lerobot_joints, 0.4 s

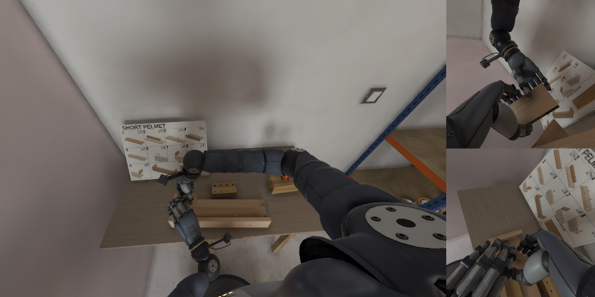R joints 53 28 -75 100 51 -75 55, 460 -26 1001, -40 6 -91, 88 29 -37, 39, tips 16 20 124, 21 73 126, 4 74 125, -12 74 122, -28 76 109. L joints 2 6 -66 81 -104 -81 97, 435 8 994, 89 29 -35, -38 7 -92, 56, tips 15 -12 124, 21 -83 126, 4 -83 125, -12 -84 122, -27 -79 109. Torso joints 892. Base. Camera 123 -33 1604, 63 -28 -72, -41 -91 0
{"right_j1.pos": 53.3, "right_j2.pos": 27.9, "right_j3.pos": -75.0, "right_j4.pos": 100.2, "right_j5.pos": 51.3, "right_j6.pos": -75.0, "right_j7.pos": 55.0, "right_grip.pos": 40, "right_thumb_x.pos": 15.5, "right_thumb_y.pos": 19.8, "right_thumb_z.pos": 124.4, "right_index_x.pos": 20.9, "right_index_y.pos": 73.0, "right_index_z.pos": 125.6, "right_middle_x.pos": 4.0, "right_middle_y.pos": 73.8, "right_middle_z.pos": 125.2, "right_ring_x.pos": -12.4, "right_ring_y.pos": 74.1, "right_ring_z.pos": 121.8, "right_little_x.pos": -27.6, "right_little_y.pos": 75.8, "right_little_z.pos": 109.1, "left_j1.pos": 2.5, "left_j2.pos": 6.0, "left_j3.pos": -66.3, "left_j4.pos": 80.5, "left_j5.pos": -104.1, "left_j6.pos": -81.3, "left_j7.pos": 97.2, "left_grip.pos": 59, "left_thumb_x.pos": 15.1, "left_thumb_y.pos": -11.8, "left_thumb_z.pos": 124.3, "left_index_x.pos": 21.3, "left_index_y.pos": -83.1, "left_index_z.pos": 125.5, "left_middle_x.pos": 4.0, "left_middle_y.pos": -83.4, "left_middle_z.pos": 125.3, "left_ring_x.pos": -11.9, "left_ring_y.pos": -83.6, "left_ring_z.pos": 121.9, "left_little_x.pos": -27.2, "left_little_y.pos": -79.2, "left_little_z.pos": 109.2, "t1.pos": 891.9, "forward.pos": 0.0, "left.pos": 0.0, "turn_left.pos": 0.0}

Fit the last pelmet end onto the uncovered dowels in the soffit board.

{"right_j1.pos": 53.3, "right_j2.pos": 27.9, "right_j3.pos": -75.0, "right_j4.pos": 100.1, "right_j5.pos": 51.3, "right_j6.pos": -75.0, "right_j7.pos": 55.0, "right_grip.pos": 13, "right_thumb_x.pos": 15.4, "right_thumb_y.pos": 33.0, "right_thumb_z.pos": 124.4, "right_index_x.pos": 20.9, "right_index_y.pos": 58.6, "right_index_z.pos": 125.7, "right_middle_x.pos": 4.0, "right_middle_y.pos": 60.4, "right_middle_z.pos": 125.3, "right_ring_x.pos": -12.5, "right_ring_y.pos": 59.6, "right_ring_z.pos": 121.9, "right_little_x.pos": -27.7, "right_little_y.pos": 62.2, "right_little_z.pos": 109.1, "left_j1.pos": 2.5, "left_j2.pos": 6.0, "left_j3.pos": -66.3, "left_j4.pos": 80.5, "left_j5.pos": -104.1, "left_j6.pos": -81.3, "left_j7.pos": 97.2, "left_grip.pos": 43, "left_thumb_x.pos": 15.5, "left_thumb_y.pos": -34.9, "left_thumb_z.pos": 120.4, "left_index_x.pos": 21.0, "left_index_y.pos": -70.1, "left_index_z.pos": 124.5, "left_middle_x.pos": 4.7, "left_middle_y.pos": -77.3, "left_middle_z.pos": 124.2, "left_ring_x.pos": -12.4, "left_ring_y.pos": -80.5, "left_ring_z.pos": 121.6, "left_little_x.pos": -27.1, "left_little_y.pos": -79.0, "left_little_z.pos": 109.2, "t1.pos": 891.9, "forward.pos": 0.0, "left.pos": 0.0, "turn_left.pos": 0.0}
